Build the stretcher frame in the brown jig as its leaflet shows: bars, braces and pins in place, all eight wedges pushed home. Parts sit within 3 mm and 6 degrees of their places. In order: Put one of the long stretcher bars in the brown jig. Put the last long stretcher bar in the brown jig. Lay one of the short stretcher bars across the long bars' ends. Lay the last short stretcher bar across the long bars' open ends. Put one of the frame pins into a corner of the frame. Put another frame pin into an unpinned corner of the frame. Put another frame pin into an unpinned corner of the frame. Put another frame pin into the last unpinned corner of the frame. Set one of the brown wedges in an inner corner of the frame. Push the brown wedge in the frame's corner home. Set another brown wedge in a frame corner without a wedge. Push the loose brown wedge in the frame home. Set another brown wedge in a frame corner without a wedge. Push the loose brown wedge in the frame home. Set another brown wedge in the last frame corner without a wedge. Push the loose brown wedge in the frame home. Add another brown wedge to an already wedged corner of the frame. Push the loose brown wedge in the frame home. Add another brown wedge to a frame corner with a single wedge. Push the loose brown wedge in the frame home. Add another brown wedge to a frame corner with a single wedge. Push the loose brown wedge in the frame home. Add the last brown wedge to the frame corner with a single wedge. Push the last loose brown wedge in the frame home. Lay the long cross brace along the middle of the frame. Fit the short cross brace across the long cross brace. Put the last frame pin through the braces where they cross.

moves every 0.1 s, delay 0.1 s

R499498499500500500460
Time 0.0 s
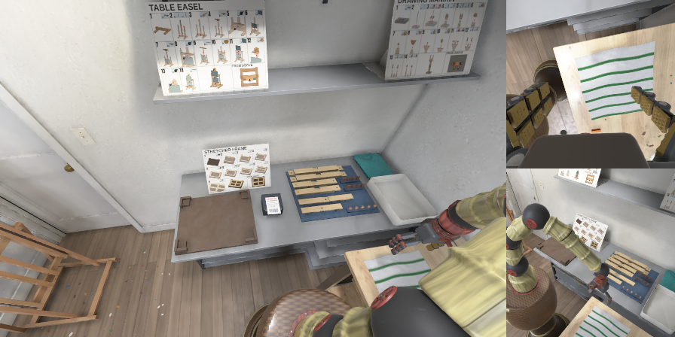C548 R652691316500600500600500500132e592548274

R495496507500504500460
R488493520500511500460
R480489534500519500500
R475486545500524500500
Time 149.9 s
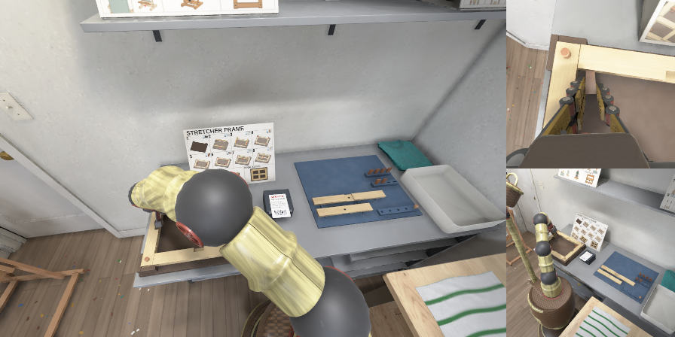C548 R410686358488592536594500533019e489560285

hold
hold
hold
hold
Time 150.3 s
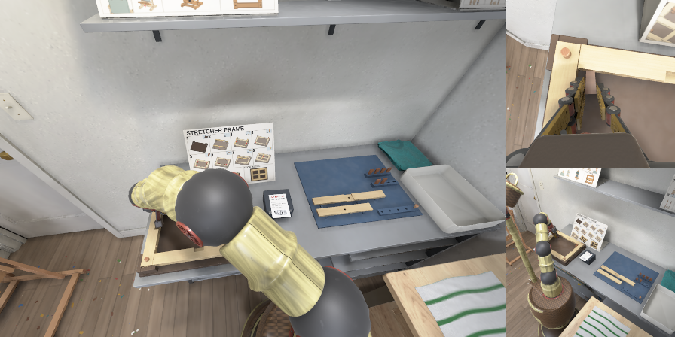C548 R410686358487592536594500533023e489560285

R501498499
hold
hold
R503498494499501500500
R506498487496502499500
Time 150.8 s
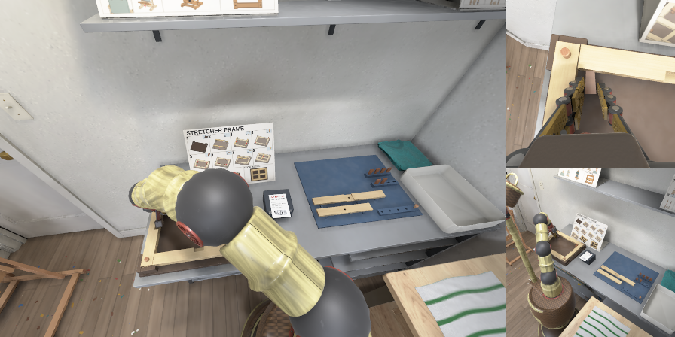C548 R410686358487593536594500533026e489560285

R508499484491504497500
R506500485485506495500
R505501488482507495500
R505502490482507496500
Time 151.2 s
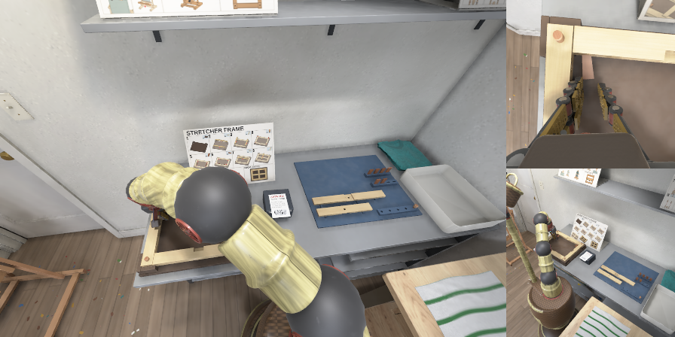C548 R412687351495598518597500525026e488561288

R508500494485508497500
R510499499488508498500
R507498505493506499500
R502499508
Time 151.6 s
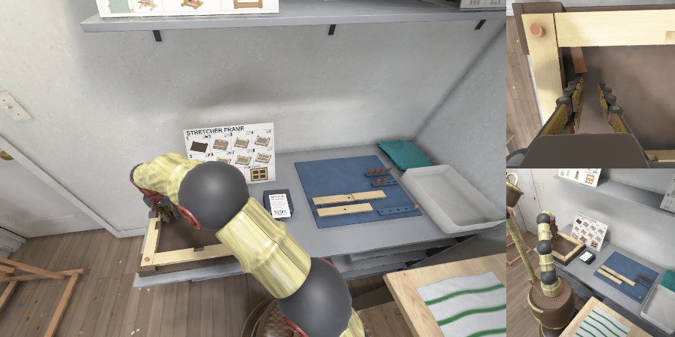C548 R415687350500600500599500515026e487565294

R498498508
R498497506
R496496506
R495496506
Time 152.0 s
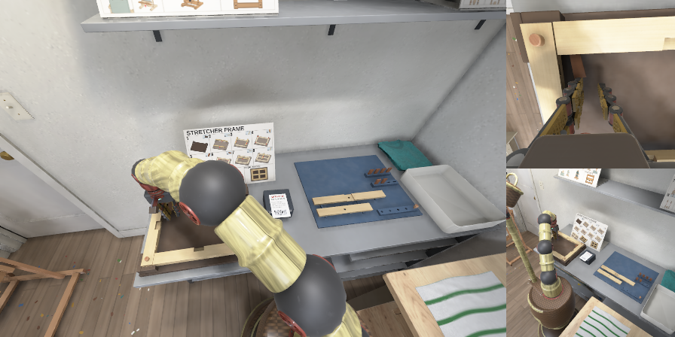C548 R414687353500600499599500515026e486566296

R496498505
hold
hold
R503489497501501500497
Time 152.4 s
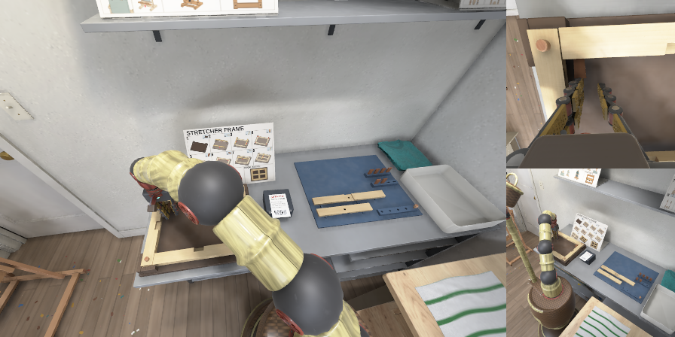C548 R413687354500600500599500515026e485567296

R505478494
R506468494500501500500
R510464497499502500500
R524466502496507502500
